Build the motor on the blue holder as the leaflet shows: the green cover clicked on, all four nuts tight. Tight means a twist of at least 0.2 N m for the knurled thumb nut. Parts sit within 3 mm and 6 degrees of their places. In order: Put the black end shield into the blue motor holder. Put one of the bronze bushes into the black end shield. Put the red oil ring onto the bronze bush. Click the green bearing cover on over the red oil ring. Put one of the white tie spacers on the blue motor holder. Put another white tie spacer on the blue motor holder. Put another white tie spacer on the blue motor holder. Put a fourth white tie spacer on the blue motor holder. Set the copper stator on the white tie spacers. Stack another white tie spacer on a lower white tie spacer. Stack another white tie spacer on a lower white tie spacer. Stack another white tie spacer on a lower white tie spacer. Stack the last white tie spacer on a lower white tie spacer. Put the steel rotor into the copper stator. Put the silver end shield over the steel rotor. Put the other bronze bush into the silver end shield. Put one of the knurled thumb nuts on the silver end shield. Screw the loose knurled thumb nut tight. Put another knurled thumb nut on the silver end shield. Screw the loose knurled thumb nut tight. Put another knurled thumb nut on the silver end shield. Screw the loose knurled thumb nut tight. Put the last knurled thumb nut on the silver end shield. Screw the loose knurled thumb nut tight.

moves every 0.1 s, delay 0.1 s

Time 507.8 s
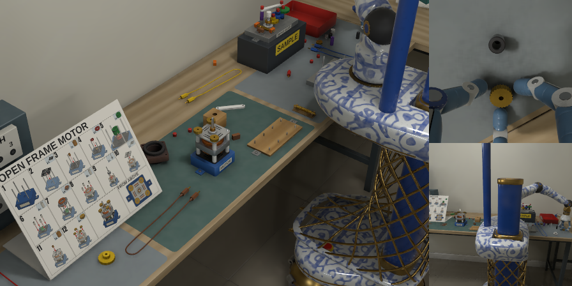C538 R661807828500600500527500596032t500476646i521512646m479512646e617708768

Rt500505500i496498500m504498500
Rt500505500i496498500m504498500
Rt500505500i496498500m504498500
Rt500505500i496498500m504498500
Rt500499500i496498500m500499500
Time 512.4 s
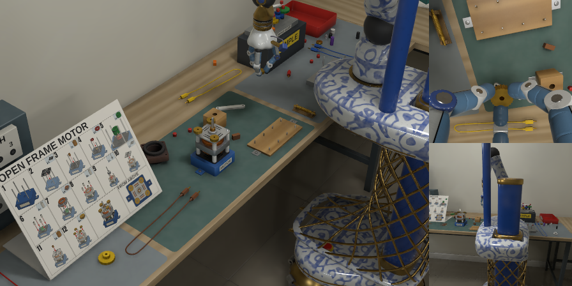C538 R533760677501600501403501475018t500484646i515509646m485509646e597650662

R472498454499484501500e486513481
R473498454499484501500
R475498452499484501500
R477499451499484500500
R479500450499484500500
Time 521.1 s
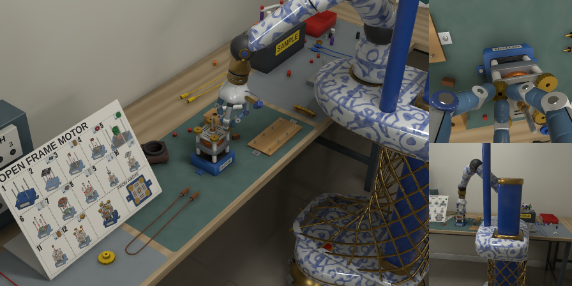C538 R510775628484599498402484493012t500485646i512509646m491508645e589668637

R500505500491559498500m490499504e507514480
R501505500491558498500m488499505e506514483
R501504500491558498500t500501500e505513484
R500502499490558498500m487500505e506512485
R501498498492550498500m485500505
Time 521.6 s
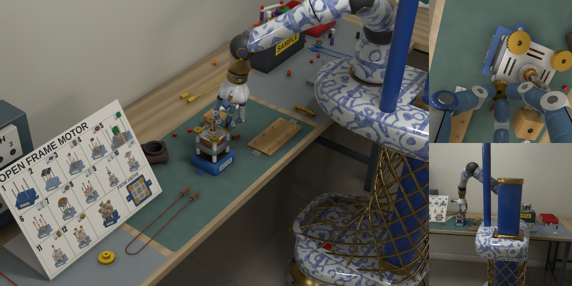C538 R510774629484599498449493586011t500486647i513508646m491507645e593675628

R501496499498510499500m486500505
R500495500505468501500
R500496501508448502500m505501498e496488513
R500498500508443502500m509501497e495489514
R500499501508443502500
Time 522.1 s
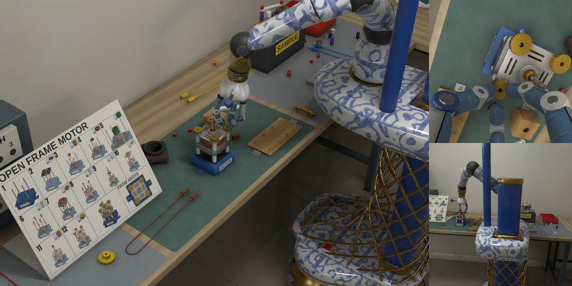C538 R510773628485599498415488551015t500486647i513508646m483507648e592671632

R500499501509444502500
R500499500509443501500m502500499
R500500500509442501500e493493514
R500500501509442501500
R500500500509443502500
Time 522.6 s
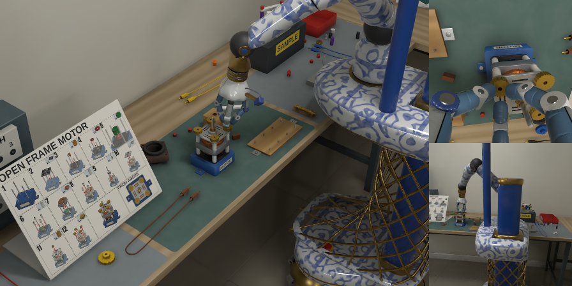C538 R510773629485599498417486446013t500486647i513508646m487508647e588666641

R499499500508444502500
R500500501509443501500e493495514
R500500501509443501500
R501500500509443501500
R500499501509443501500
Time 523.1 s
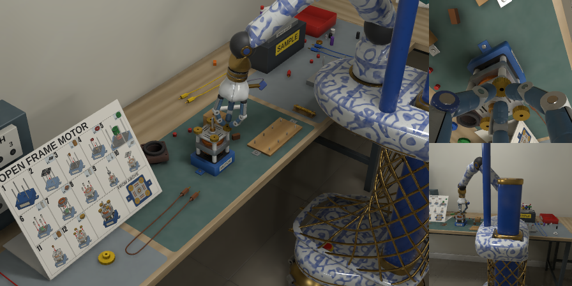C538 R510773628485599498509499400013t500486647i513508646m487508647e584663649

R500500501509443502500e494497513
R500503500509443502500
R500505500508452501500
R500507500501492500500
R500508500494534499500e502504488
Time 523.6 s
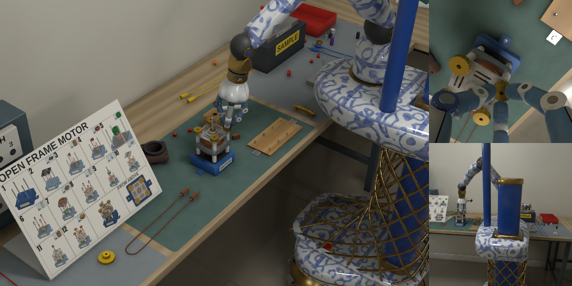C538 R510774628484599498576511436013t500486647i513508646m488508646e580663655

R501506500492553499500e506505482
R500505500491558498500e506505483
R500504500491559498500m497500502e506506483
R499504500491559498500e507507482
R499504500491559498500i499502501m496499503
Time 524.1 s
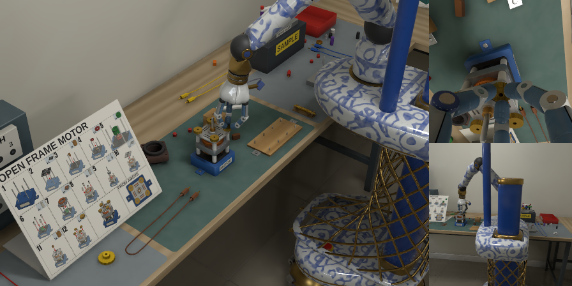C538 R510775628484599497483495402011t500486647i513506646m490508645e584665646

R499503500491559498500t500499500m495499503
R499503500492559498500
R500504500492559498500m494499503e507510481
R500504501491558498500m493500503e507511481
R500504501491559498500e507511482
